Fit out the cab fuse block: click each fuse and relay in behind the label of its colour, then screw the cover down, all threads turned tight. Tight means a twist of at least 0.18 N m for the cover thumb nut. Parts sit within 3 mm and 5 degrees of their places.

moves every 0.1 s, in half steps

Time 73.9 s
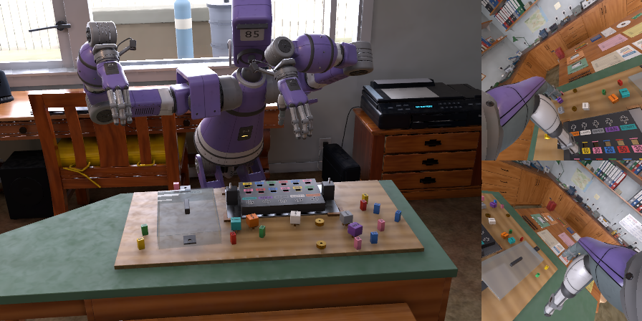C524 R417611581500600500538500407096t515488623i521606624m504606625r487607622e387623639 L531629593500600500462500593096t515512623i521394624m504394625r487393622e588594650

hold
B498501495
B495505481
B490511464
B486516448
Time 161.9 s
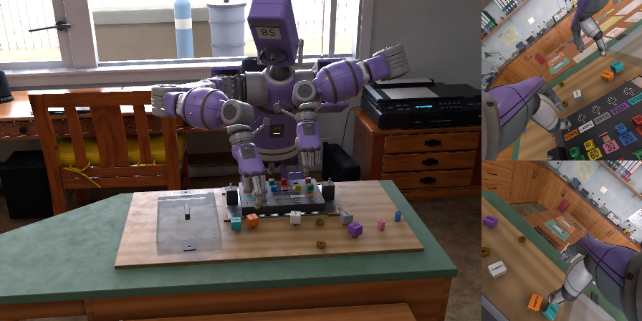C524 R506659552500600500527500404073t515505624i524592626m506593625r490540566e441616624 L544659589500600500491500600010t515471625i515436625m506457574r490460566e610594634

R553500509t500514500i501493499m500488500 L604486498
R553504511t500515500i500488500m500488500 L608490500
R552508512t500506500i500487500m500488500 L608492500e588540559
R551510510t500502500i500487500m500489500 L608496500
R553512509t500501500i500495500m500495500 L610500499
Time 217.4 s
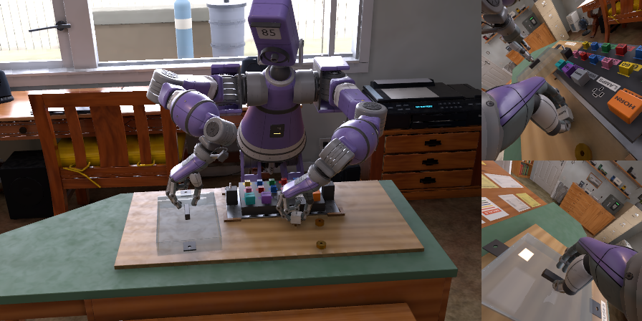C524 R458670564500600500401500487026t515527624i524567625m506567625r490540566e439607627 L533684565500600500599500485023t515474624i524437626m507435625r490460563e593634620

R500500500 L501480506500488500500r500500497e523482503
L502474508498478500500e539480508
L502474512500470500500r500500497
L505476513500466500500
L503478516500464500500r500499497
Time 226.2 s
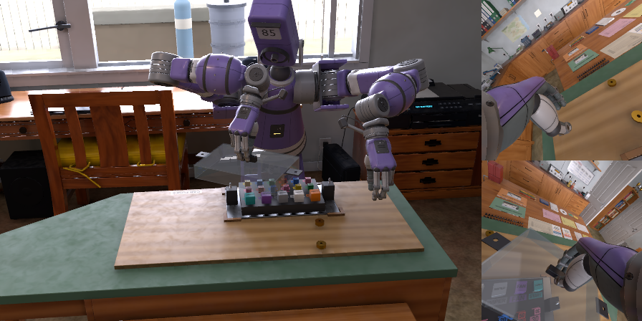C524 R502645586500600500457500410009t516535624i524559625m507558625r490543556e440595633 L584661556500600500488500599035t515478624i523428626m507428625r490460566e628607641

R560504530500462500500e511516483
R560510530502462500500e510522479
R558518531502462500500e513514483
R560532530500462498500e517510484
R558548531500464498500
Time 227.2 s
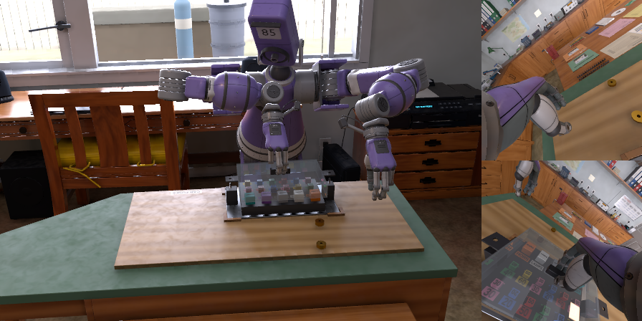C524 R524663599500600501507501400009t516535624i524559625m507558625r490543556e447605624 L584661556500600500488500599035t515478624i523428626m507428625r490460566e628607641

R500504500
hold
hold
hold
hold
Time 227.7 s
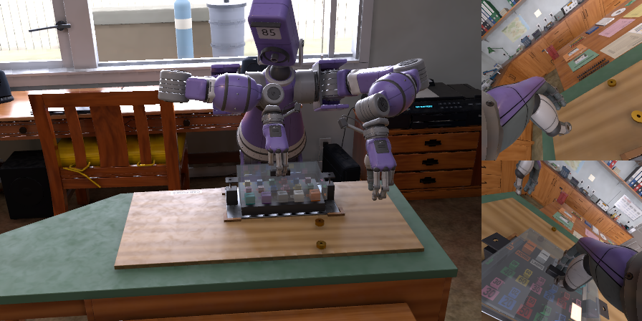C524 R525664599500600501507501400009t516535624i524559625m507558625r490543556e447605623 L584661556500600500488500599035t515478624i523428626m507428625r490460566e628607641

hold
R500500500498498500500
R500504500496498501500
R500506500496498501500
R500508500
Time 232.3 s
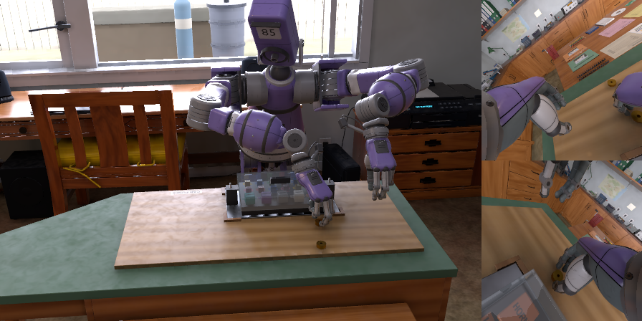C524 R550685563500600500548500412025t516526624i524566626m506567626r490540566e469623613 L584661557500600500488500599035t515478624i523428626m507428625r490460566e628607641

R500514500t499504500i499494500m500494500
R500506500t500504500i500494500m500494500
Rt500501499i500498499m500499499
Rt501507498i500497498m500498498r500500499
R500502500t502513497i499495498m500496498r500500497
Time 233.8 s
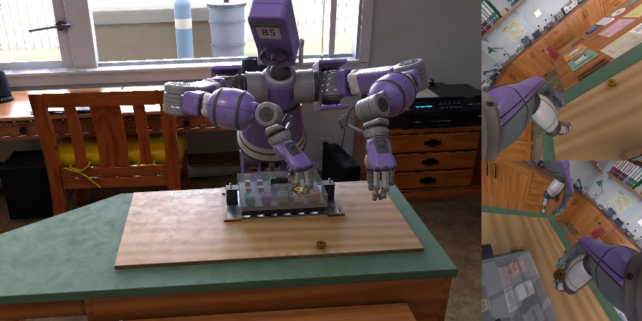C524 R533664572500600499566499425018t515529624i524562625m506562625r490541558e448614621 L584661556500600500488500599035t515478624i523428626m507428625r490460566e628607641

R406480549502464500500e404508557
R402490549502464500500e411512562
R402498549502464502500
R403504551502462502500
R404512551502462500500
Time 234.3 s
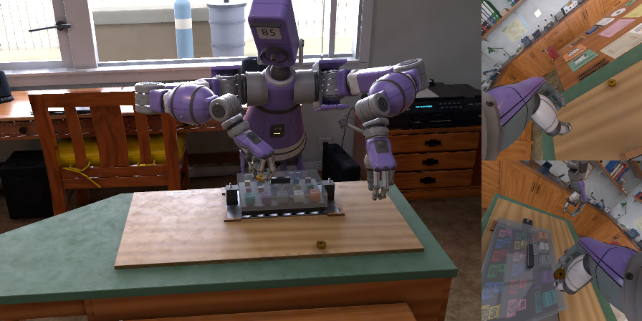C524 R507662586500600500587500451018t515529624i524562625m506562625r490542556e424618638 L584661557500600500488500599035t515478624i523428626m507428625r490460566e628607641

R410518546502466500500
R422520539502470500500
R438520534502476500500
R461518520500486502500
R480516510500492502500
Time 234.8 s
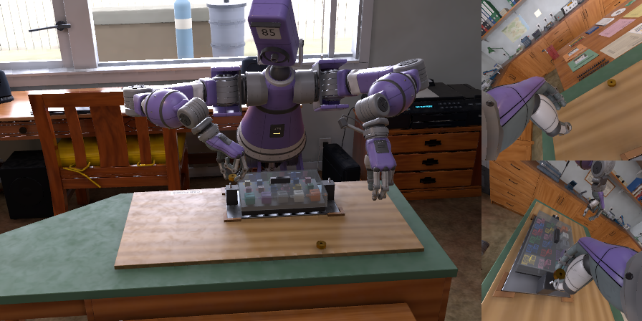C524 R488666595501600500597499474018t515529624i524562625m506562625r490542556e413625652 L584661557500600500488500599035t515478624i523428626m507428625r490460566e628607641

R491510504
hold
R498502500
hold
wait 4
R500500500502498500500
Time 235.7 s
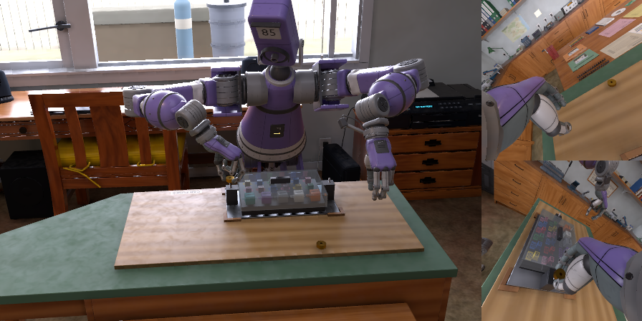C524 R487668596500600500597500475018t515529624i524562625m506562625r490542556e413625653 L584661557500600500488500599035t515478624i523428626m507428625r490460566e628607641

R500502500
R502504500
R500506500
R500508500
R500508500
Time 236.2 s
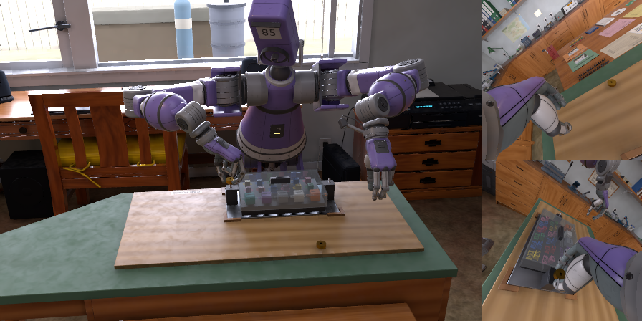C524 R487669596501600501597500476018t515529624i524562625m506562625r490542556e413626652 L584661557500600500488500599035t515478624i523428626m507428625r490460566e628607641

R500510500
R500510500e498496502
R500508500
R500504500
R500506500t500514496i499491498r500501500
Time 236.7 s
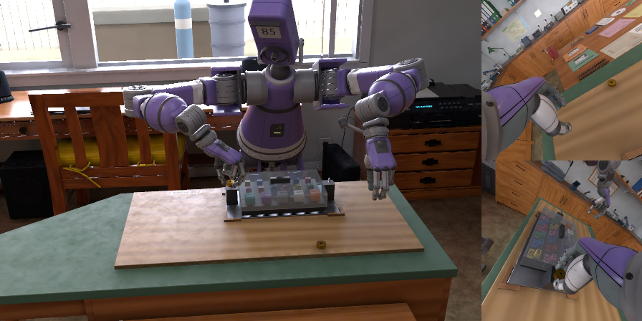C524 R487671596501600501597500476018t515529624i524562625m506562625r490542556e413625652 L584661557500600500488500599035t515478624i523428626m507428625r490460566e628606641

R500506500
R500500500
R500500500500500500500
hold
hold
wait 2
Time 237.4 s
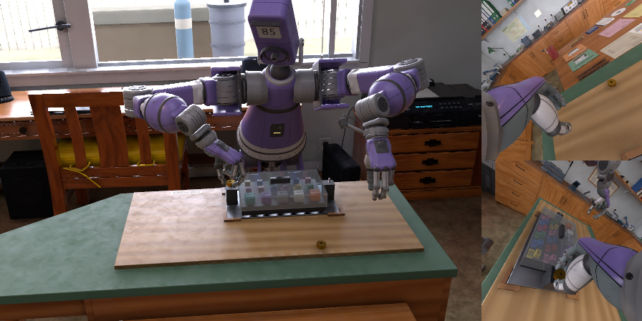C524 R487671596501600501597499476018t514529624i524562626m506562625r490543556e413625653 L584661557500600500488500599035t515478624i523428626m507428625r490460566e628606641

Rt501512497i498493498m501496499 L491494494500496500500i501501500m500501500
Rt501510498i498494498m501497499 L479490488500490500500
Rt501511497m500496499 L461498478500480500500
Rt501512496i499492497 L444512467500470500500
Rt501513496m500495498 L432524461500466500500
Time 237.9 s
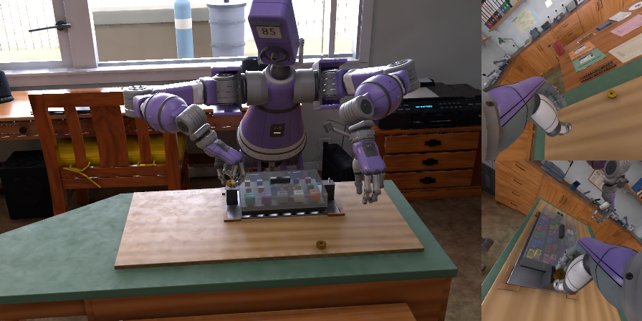C524 R487671596501600501597499476018t514529624i524562626m506562625r490543556e413625652 L574661551499600501471499596034t515478624i524429626m507429625r490460566e618605634

L431530462500464498500e405506448
Rt501514497 L431536462500464498500e398516452
R498500500t501515496 L430538460498464498500e390528456
Rt501512497 L432542461498466500500e388538462
Rt501513496 L437542464500468500500e384544473
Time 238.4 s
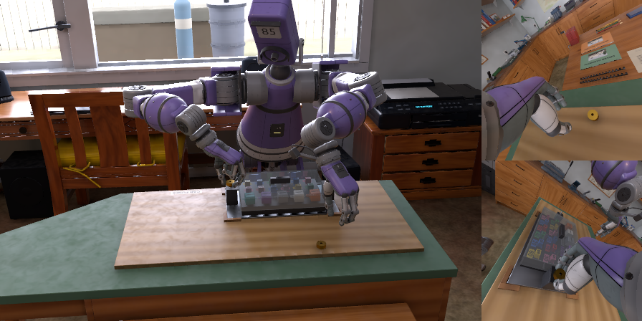C524 R487671596501600501597500476018t514529624i524562625m507562625r490543556e413625653 L556672540499600501441499581034t515478624i524429626m507429625r490460566e590611621

Rt501514496i498491497m499494498 L444540469500472498500
Rt501510498i499493498m500496499 L456534475498478498500
L472528485498486500500
Rt501512497i499492498m500495498 L488518492498494500500e473532500
Rt501513496i498491497m499494497 L497508497
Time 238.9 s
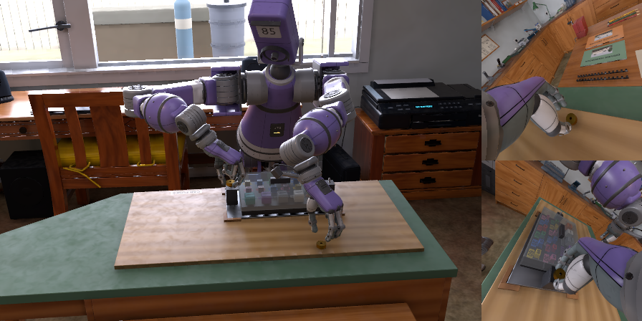C524 R487671596501600501597499476018t515529624i524562626m507562625r490543556e413625653 L547679536500600500430499571034t515478624i524429626m507429625r490460566e568623619

Rt501514496 L500504498
hold
Rm500494498 L500502500
hold
hold
hold
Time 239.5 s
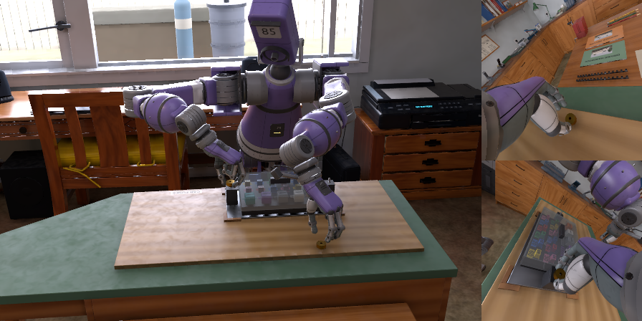C524 R487671596501600501597499476018t514529624i523562626m506562625r490543556e413625653 L547680535500600500430500571034t515478624i524429626m507429625r490460566e568624619

L498510500
L498522500502500500500t500497500i500505500m500503500
L498530500t500495500i500507500m500505500e492526500
L498528498i500507500m500505500e496530501
L500524500t500495500i500507500m500506500e500524500
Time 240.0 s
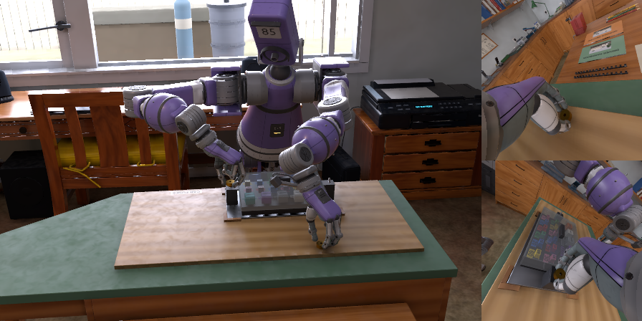C524 R487671596501600501597499476018t514529624i523562625m506562625r490543556e413625653 L547686535500600501430499571024t515474624i524436626m507434625r490460566e567629619

L500514500t500496500i500507500m500506500e498514500
L500506500t500496500m500506500
Lt500499500i499503499m500501500
Lt501493498i499505498m499502498r500500499
Lt501487496i498507497m499505497r500500497
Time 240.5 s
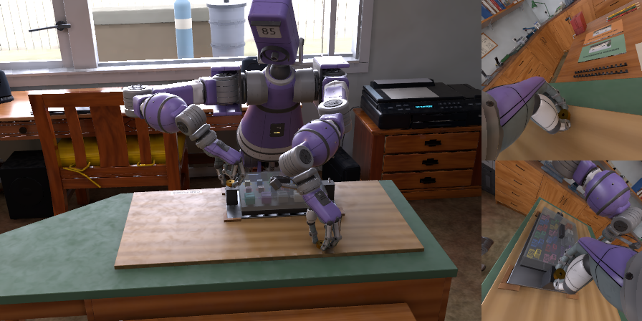C524 R487671596501600501597499476018t514529624i523562625m506562625r490543556e413625653 L547687535500600501430500571019t515472624i524440626m506437625r490460566e567631619

Lt502484495i498509497m500507497
L500500502t501485496m500506498r500500497
L502490508500498500500m500507498r500500497
L504476518500494500500
L509460541500488500500r500500497
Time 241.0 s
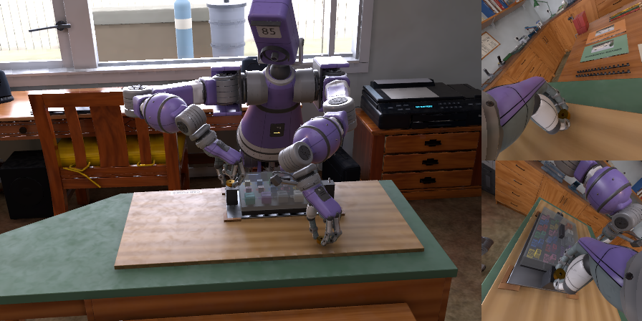C524 R487671596501600501597499476018t514529624i523562626m506562625r490543556e413625653 L547684538500600501428500569017t514471624i524440626m506438625r490460561e570629619

L516450564500484500500
L519448582500482500500r500499497
L520454586500480500500e567460506
L521456588502478500500
L521458590502478500500r500499498e550460512
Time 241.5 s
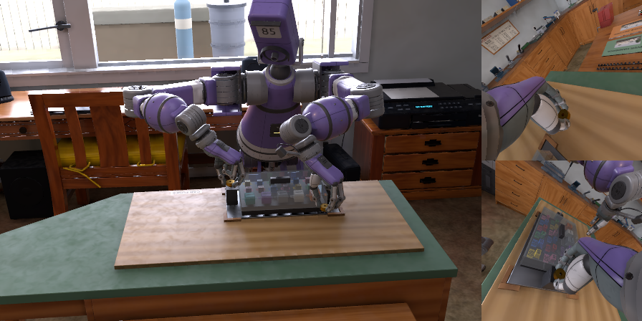C524 R487671596501600501597499476018t514529624i523562625m506562625r490543556e413625653 L552672558500600499418501557017t514471624i524440626m506438625r490459558e590619620

Re500496498 L519460592502476500500e541442518
L520464596502476500500e536426525
L520470596504476499500r500499499e527422529
L521474592504476499500e519420533
L522482594502476500500e515428534
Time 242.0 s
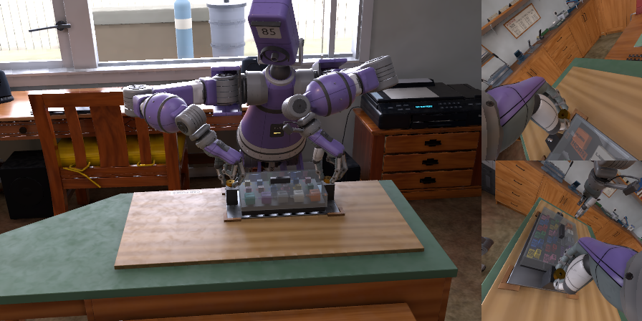C524 R487671596501600501597499476018t514529624i523562625m506562625r490543556e413625653 L559663586500600499407501536017t514471624i524440626m506438625r490457555e599600627

L521492590502478500500e518450529
L515508572502482502500e515482515
L511520553502486502500
L506522527502492500500
L502518510
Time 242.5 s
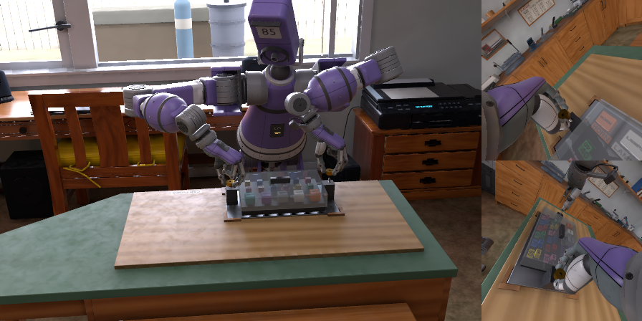C524 R487671596501600501597499476018t514529624i523562625m506562625r490543556e413625653 L562666601500600500403500524017t514471624i524440626m506438625r490457555e603595631

L498512502
L500506500502500500500
Rt503514496 L500502500
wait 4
L500500500
L500502500502500498500
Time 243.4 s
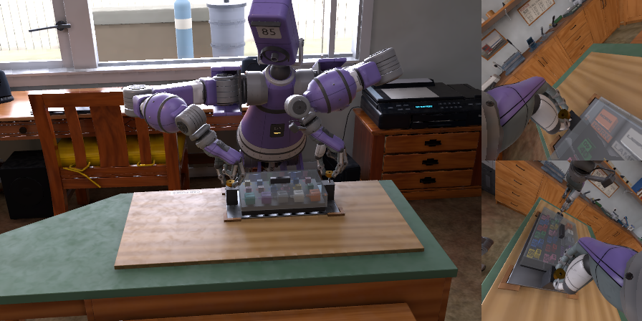C524 R487671596501600501597499476018t515529624i523562625m506562625r490543556e413625653 L562667601500600501403500524017t514471624i524440626m506438625r490457555e603596630

L502506500503500495500
L500506500
L500506498
L500508498
L500510500
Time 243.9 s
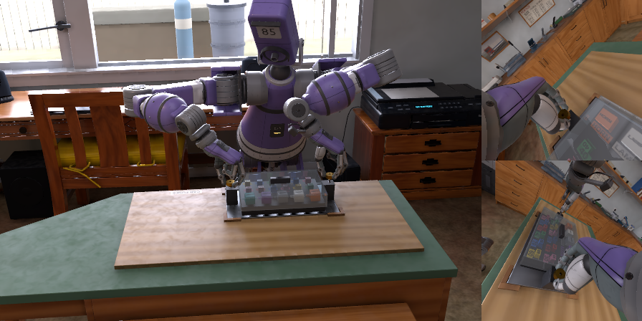C524 R487671596501600501597499476018t515529624i523562625m506562625r490543556e413625653 L562669600502600502403502524017t514471624i524440626m506438625r490457555e602597629

L500510500
L500508500
L500506500
L500506500
L500506500
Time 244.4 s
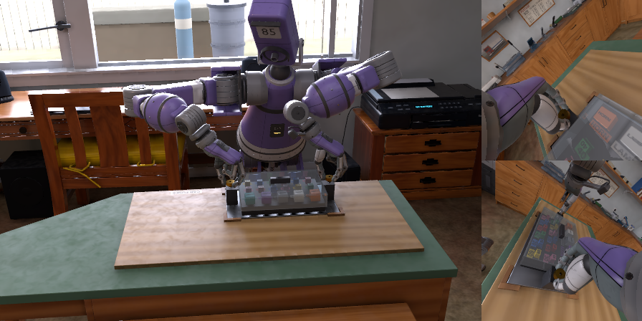C524 R487671596501600501597499476018t515529624i523562625m506562625r490543556e413625653 L562671600502600502403502524017t514472624i524440626m506438625r490457555e602598628

R500500500 L500500500
hold
hold
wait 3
L501502504498500502500
R500500500498508502500t501514496 L499502506497506505500
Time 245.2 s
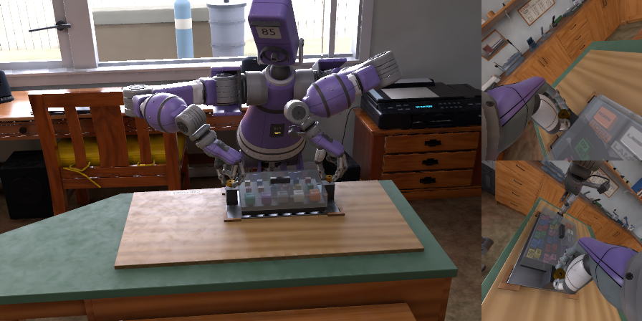C524 R487671596501600501597500475018t515529624i523562625m506562625r490543556e413625653 L562671601501600501403501524017t515471624i524440626m506438625r490457555e602598629

R500500500498540502500 L499504504497538505500
R500500500498574500500 L499504504498574502500
R500500500498588500500 L499502504500590500500e560494530
R500500500500590500500 L498504502502592500500
R500500500500592500500 L500504502502594500500e575506544
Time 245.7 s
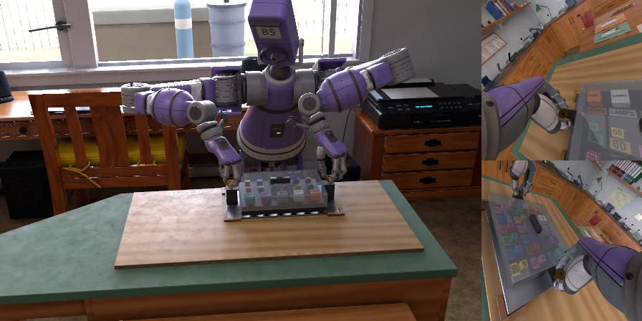C524 R487671596499600500559500419018t514529624i524562625m506562625r490543556e410624658 L562671601500600500441500581017t516471624i524439626m506438625r490457555e615597635

R500500500500594500500 L499502504500596502500e586526551
R500500500500602498500 L499504504500602500500
R502500500500604500500 L501504504500604500500
R502500498500604500500 L501504504500606500500t499487496m500508496
R502500498498596500500 L501504504500598500500
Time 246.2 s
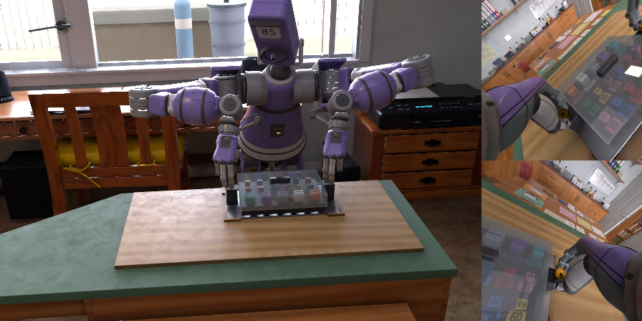C524 R487671596501600500477501403018t514529624i523562625m506562625r490543556e420622642 L562671601500600500523500597017t516470624i524439626m506437625r490457555e637606651

R500498500498586502500 L501504504502586502500
R500500500500580502500e568452443 L501504504502580502500e514512519
R502500500502580500500e568426455 L503502503500580500500
R500498500500580500500e564434466 L502502502498578502500e507536496
R500498500500572500500t503510498i499494499m500496499e556450474 L502502502500572502500t500491498i499507498m499506498
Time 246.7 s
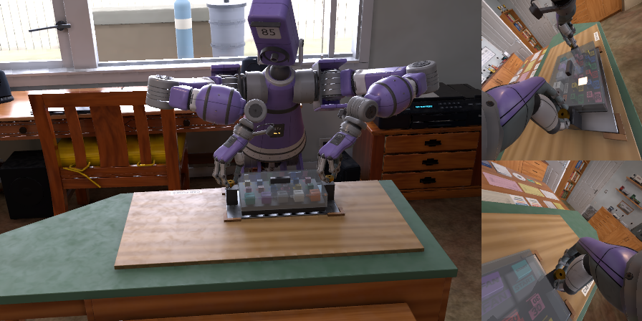C524 R487671596500600499412500452018t514529624i523562625m506562625r490543556e437611628 L562671601500600500587500549017t515470624i524439626m507437625r490457555e642612656

R502496498500540500500t501503500i500498500m500499500e534462489 L502498502500542502500t500497500i500502500m500502500e500528490
R500492500500506500500t500499500i500501500m500501500e513468503 L500496502500508500500t500501500i500499500m500499500
R500494500502466500500t500499500i500502500e484474520 L502496502500466500500t500501500i500499500
R500498502502436500500t500499499i500503499m500502499 L502498502500436500500t500502499i499498499m500498499
R500498502500422500500t500498500i500503500m500503500 L500500502500422500500t500503499i499498499m500499499
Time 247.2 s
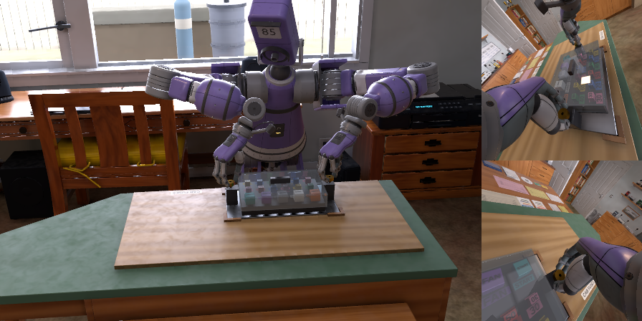C524 R487670596500600500419500441023t513526624i524564626m506564626r490543556e438604630 L562671601500600500580500560022t514472624i525436626m507433626r490457555e643613656

R500500500500416500500t500496500i500505500m500506500r500499502 L500500500500416500500t500505500i499494499m500497499r500501502e494502491
R500500500500416500500t501498500i500505500r500499505 L500498498500416500500t500503501i499493500m500497500r500501505
R500502500500406498500i500503500m500503500r500499505 L500500498500404500500i499495499r500501505
R498502500502396498500r500499505 L498500498500394500500t501500500i500499499m500499500r500501505
R498500500500398500500r500499505 L496498499498398500500t501500500i500501500m500501500r500501505
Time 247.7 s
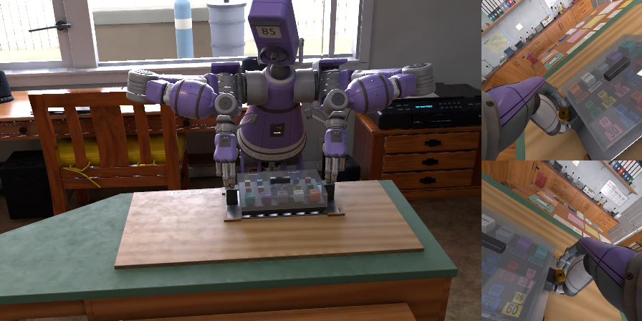C524 R487670596500600500502500400030t514524624i524569625m507570626r490541562e418611647 L562671601499600500498500600031t515476624i523429625m507430625r490459562e637611648

R500500500500400500500r500499504 L498500498500400498500r500501505e421474427
R500502500502406498500r500499503 L500500500502406498500i500501500
R498500498502412498500t501500500 L500500500502412498500e421478447
R500500498500414498500t501501500i500499500m500498500 L500502500502412500500t500499500i500501500m500501500e422468459
R500500498500416498500t500505500i500495500m500494500 L500500500502414500500t500495500i500504500m500505500e426466469
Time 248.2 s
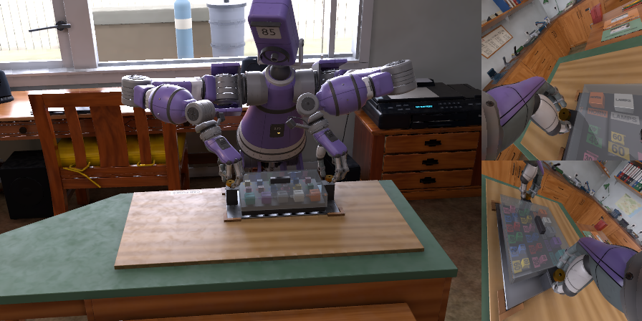C524 R487670596499600500572501430030t515524624i524569625m506569626r490540566e411618658 L562671601499600500428499570030t515476624i523431625m507431625r490460566e616605632

R500498498500416498500i500495500e510510478 L500498500500414498500
R502500500500422498500t500504500i500495500m500494500e512522469 L500500500500422498500t500496500i500504500m500505500
R502506500500450500500t500501500i500495500m500494500 L500506500502454500500t500501500i500504500m500505500
R500508500500484500500t500499500i500495500m500499500 L500508500500486500500t500501500i500504500m500505500
Rt500503499i500498499m500498499 Li500505500m499500500
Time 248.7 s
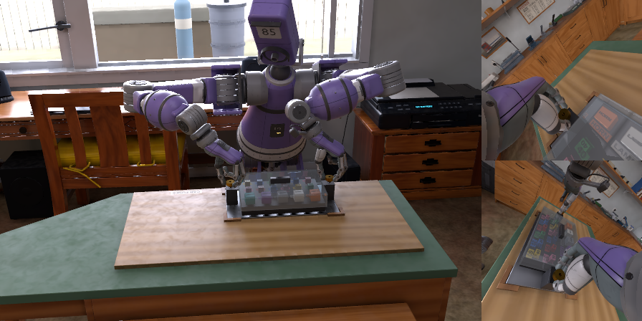C524 R487671596500600499597500476021t515526625i524562626m507562626r490540566e413621653 L562671601500600500403500523021t515473624i524437625m507438626r490460566e606604627

R498504502500508500500t501510498i499497499m500497498r500500498 L498502500500510500500t501495499i500501500m500501499
R498502500500542500500t502515496i499495498m499494497r500500497 L498502500502542500500t501489498i499503499m500503498r500500498e521490512
R498500500500574502500t503515496i499494498m499493497 L500500500500572500500t501485496i499506497m500507497r500500497
R500500502500586500500i499492497r500500497 L500500502500588500500t500491498i499504498m500505498
R502502502500588500500m500492497r500500497 L500500500500588500500i499505498m500505498r500500497e565494537
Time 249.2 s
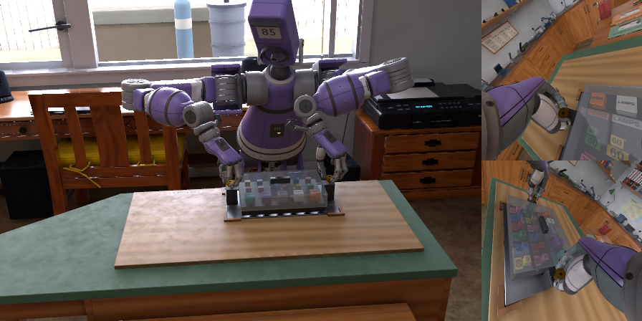C524 R487671596500600500571500430018t514530624i524562625m506562625r490540562e410621658 L562672601500600500429500571018t516470624i524436625m506438625r490460563e613603631

R500500502500590500500 L500500500500590502500t499490497i499506498m500506498r500500497
R500500500500592500500r500500497e517480472 L500500500500592502500t499489497
R502500500498598500500 L500500502500596500500r500500497
R502500500498602500500r500501497 L498500502500600500500t500488496i499507498m500507497e580522569
R502500500500606500500 L498500502500606502500t500489497r500499497
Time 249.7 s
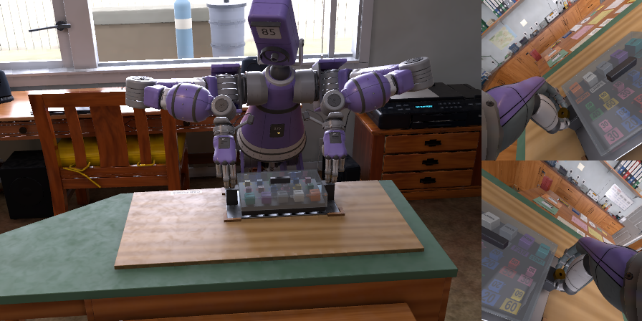C524 R487671596501600500488500401018t514529624i524562625m506561625r490541558e416616648 L562672601501600501512499599018t514469624i524436625m506437625r490459559e634607646

R502498500500602502500e576468412 L500500502500602502500m500508497e556524562
R502498500498592502500r500501499 L500500502500590502500
R502498500498584502500e572480436 L498500502500582502500r500499499
R502498500500580502500e569464451 L498500502500580502500
R502500500502578502500r500501499e574448462 L500500502500578502500
